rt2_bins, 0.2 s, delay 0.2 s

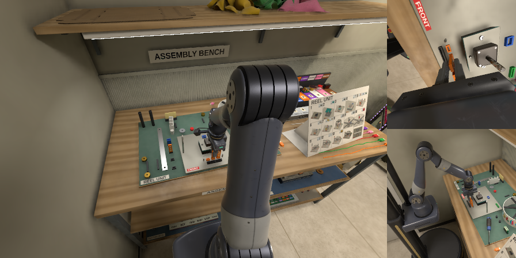R 449 -78 76, 0 0 -100, 100 0 0, 16. Base. Camera 20 133 688, 69 -18 -70, -25 -97 0

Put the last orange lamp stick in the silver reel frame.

0 128 128 143 128 128 128 218 128 128 128
